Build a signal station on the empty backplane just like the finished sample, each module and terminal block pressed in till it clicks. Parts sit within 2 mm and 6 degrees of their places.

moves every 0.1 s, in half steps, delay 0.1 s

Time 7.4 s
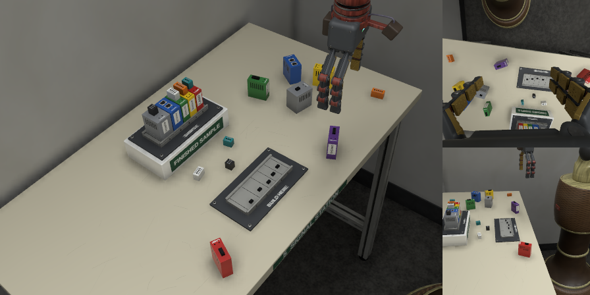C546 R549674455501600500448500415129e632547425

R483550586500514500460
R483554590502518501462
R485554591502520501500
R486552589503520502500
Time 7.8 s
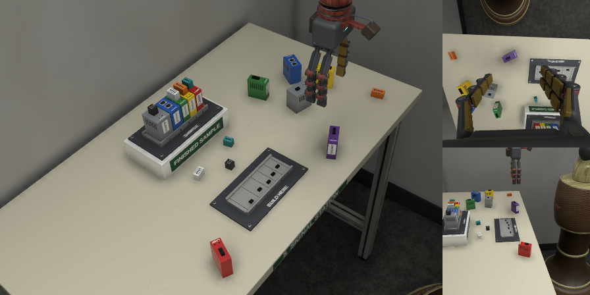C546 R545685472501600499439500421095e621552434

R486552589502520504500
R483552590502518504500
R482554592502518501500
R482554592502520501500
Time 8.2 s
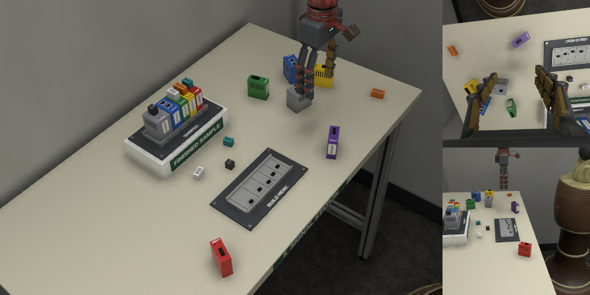C546 R541696491500600499429499429080e612559445

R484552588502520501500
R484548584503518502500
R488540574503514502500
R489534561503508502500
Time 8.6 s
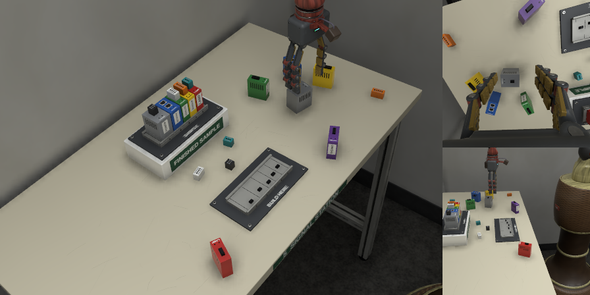C546 R538708508501600499420500440080e603570458

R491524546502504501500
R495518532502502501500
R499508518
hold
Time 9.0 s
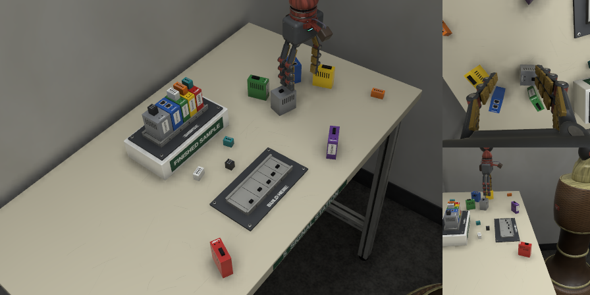C546 R536713517500600499418500442080e599576465

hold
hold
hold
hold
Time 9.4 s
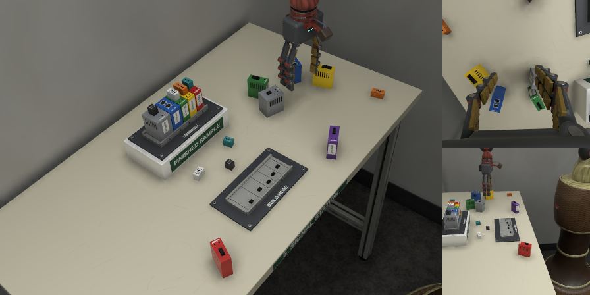C546 R536713518500600500418500442080e599577465

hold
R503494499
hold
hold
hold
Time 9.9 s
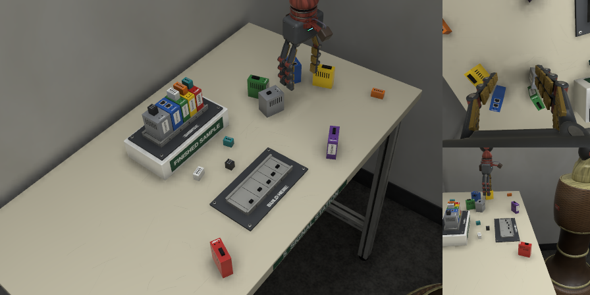C546 R536713518500600500419500442080e599576465

R498496499
R486496496500502500500
R469498493500504500500
R448498490500508500500
R433498490500512500500
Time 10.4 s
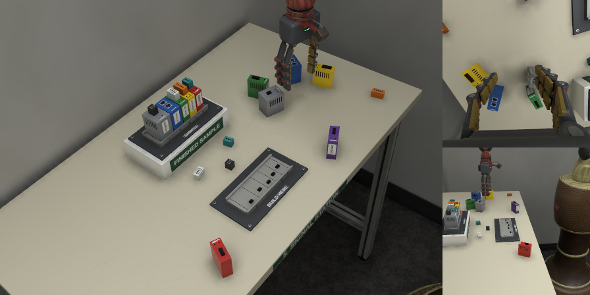C546 R533713517500600500418500443080e598578465

R435496489502512501500
R447498491502510501500
R463496492499506502500
R477496495499504502500
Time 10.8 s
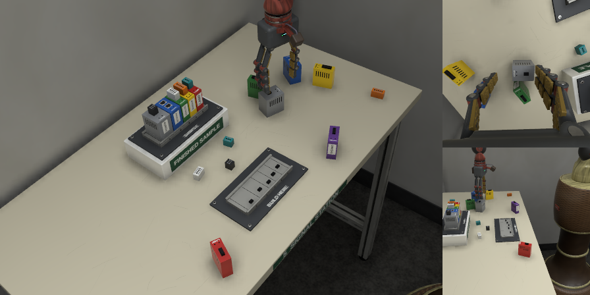C546 R520713515501600500414501450080e591583464

R489498498
hold
hold
hold
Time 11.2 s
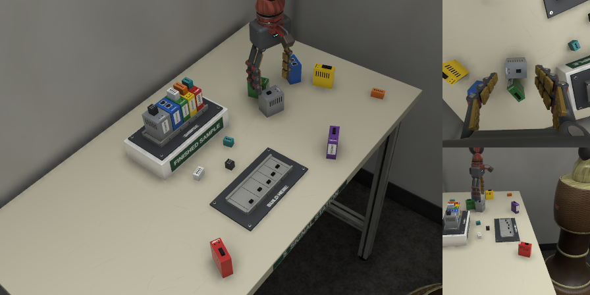C546 R516713515500600500413500451080e589585464

hold
hold
R504496500
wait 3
R504514500
R503530502
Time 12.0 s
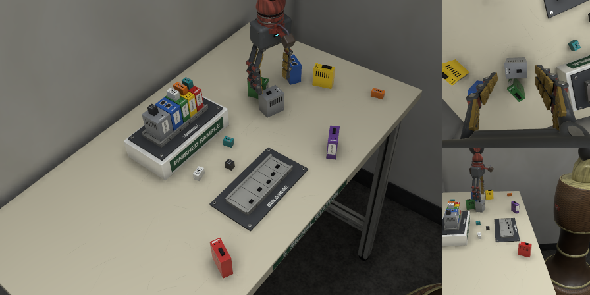C546 R517713515500600500413500451080e589584465

R503542502
R499536502
R503528499
R503520499502500501467
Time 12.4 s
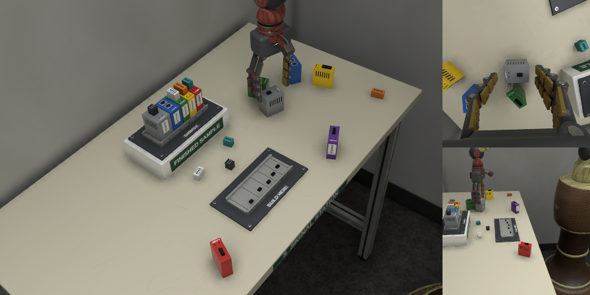C546 R517721515500600500413500451080e587589466

R503510499
R503504499
R503500499
hold
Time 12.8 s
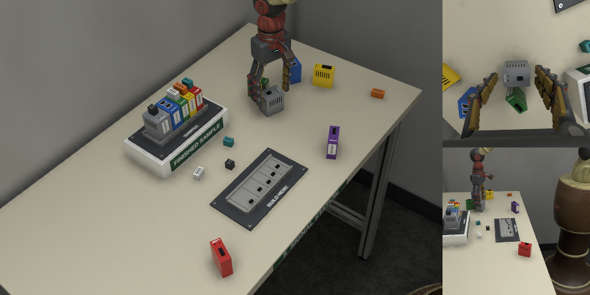C546 R517724515500600500413500451077e586590467

hold
hold
hold
R500480496
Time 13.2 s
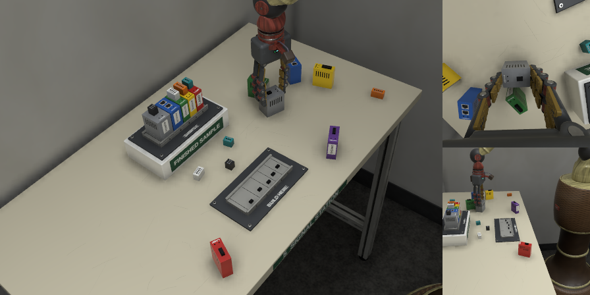C546 R517725515500600500413500451055e586590467

R498462485500504500500
R489450452499518502490
R483454415500532500500
R475464387500548500500
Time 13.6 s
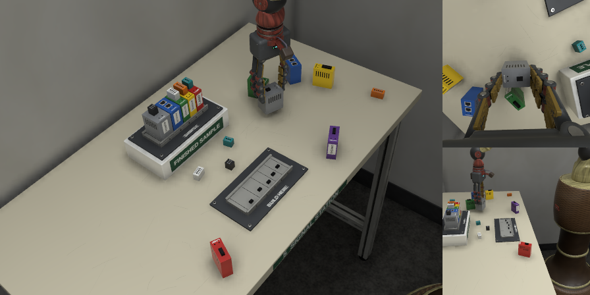C546 R516719511500600500410500456055e587586464

R470472372498558499500
R468482366497564501500
R467484368497564501500
R469486369497566501500
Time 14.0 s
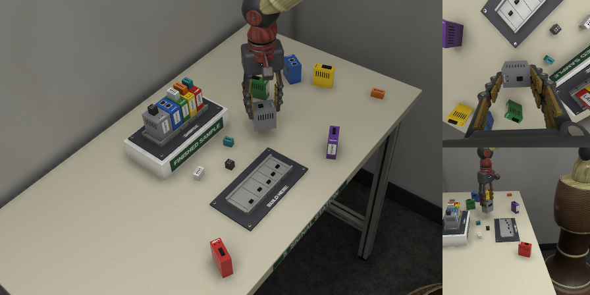C546 R509714487500600501400500493055e586580450

R471488370497566501500
R472490373497564501500
R472490376499560502500
R474494388499552502500
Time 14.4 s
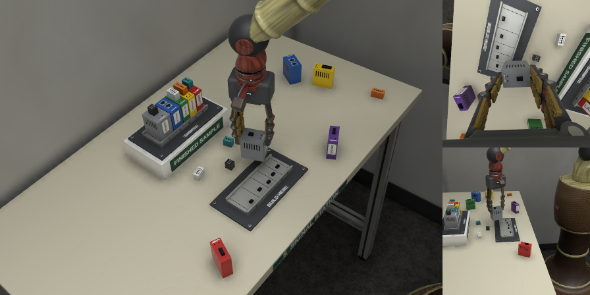C546 R502712460500600501408500538055e583578437

R479498403497542501500
R484506422497526501500
R487512443499514502500
R495518469
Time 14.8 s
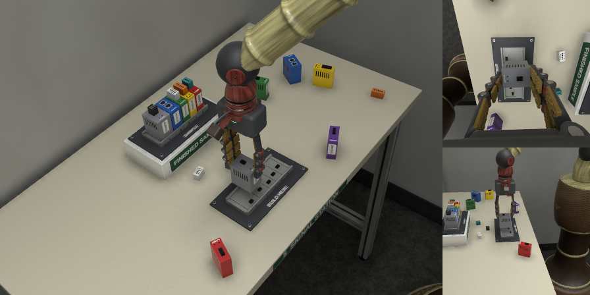C546 R497713439501600501423500564055e580579427

R500520488
R504514500
hold
hold
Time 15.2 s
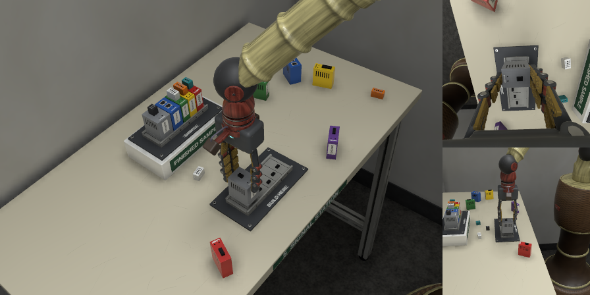C546 R495717435500600501424500566055e578581425

hold
R503498502
R502502504
R502502504
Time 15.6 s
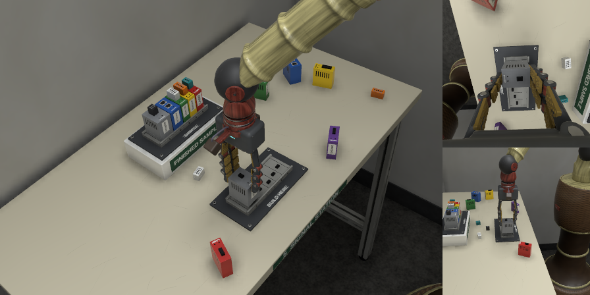C546 R496717435500600501424500565055e578581425

R503500502
R503500502
R504502500
R502504501
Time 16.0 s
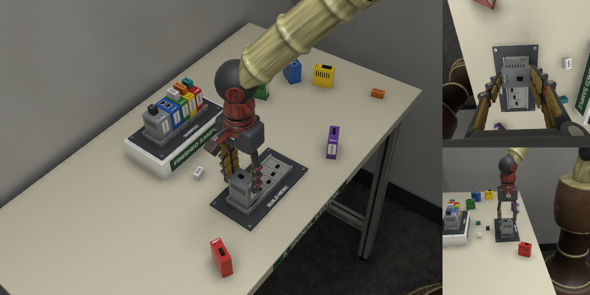C546 R496718436500600500424500565055e578582425

R502504501
R502504501
R504502500
R503500499
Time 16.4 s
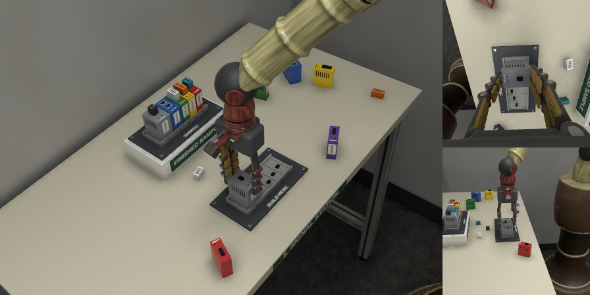C546 R496720436500600501424500565055e577583425

hold
hold
R503504499
R503508499
R503514499
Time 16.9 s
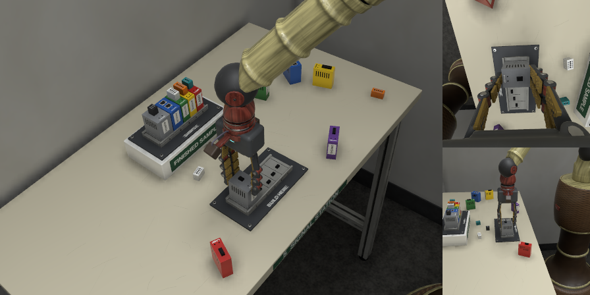C546 R496720436500600501424500565055e576583425

R503518499
R503520499
hold
hold
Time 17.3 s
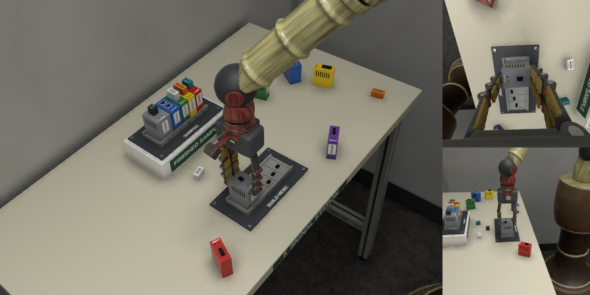C546 R496721436501600501424500565055e576584425

R503510499
R503502499
R503496499500500500500
R503492499
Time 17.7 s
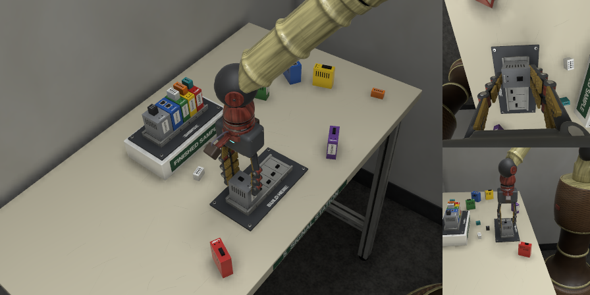C546 R496721436501600501424500565055e576584425

hold
hold
R503494499
R503498499500500500514
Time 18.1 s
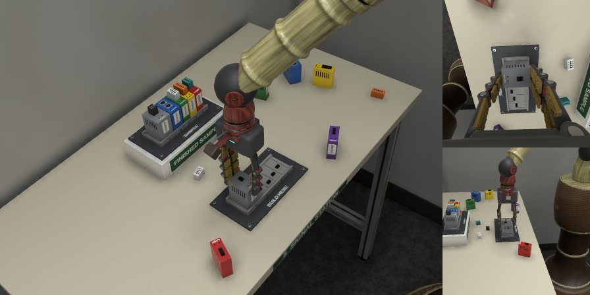C546 R496721436501600501424500565055e576583425

hold
hold
hold
hold
R503496502
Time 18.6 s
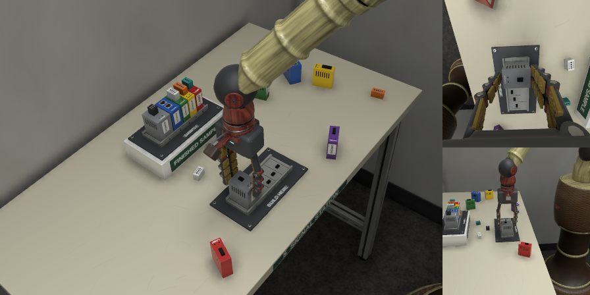C546 R495721436501600501424500565067e576584425

hold
hold
hold
R503476499
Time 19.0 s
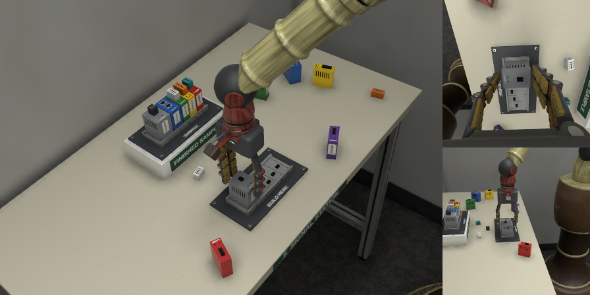C546 R496721436501600501424500565069e576584425

R504456505
R510442522500494500500
R520446547500484500511
R527456575500466500500
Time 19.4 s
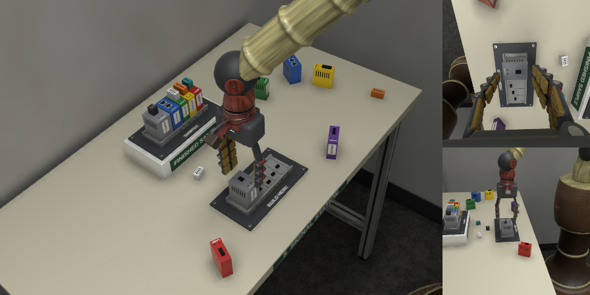C546 R496713438501600501423500563069e579580426

R532470594500448500500
R533484600501434498500
R532492599501430498500
R532494594501428498500
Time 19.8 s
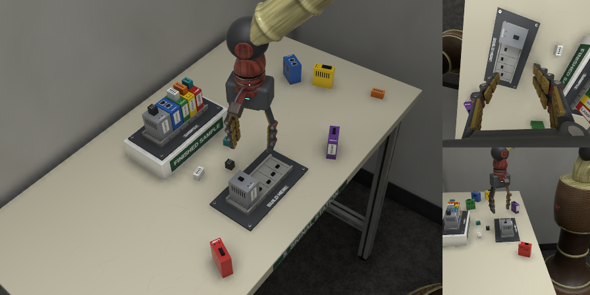C546 R503708457500600501404500530075e585576434

R534496595501428498500
R534498595501428498500
R533500597500428500500
R533500597500428500500
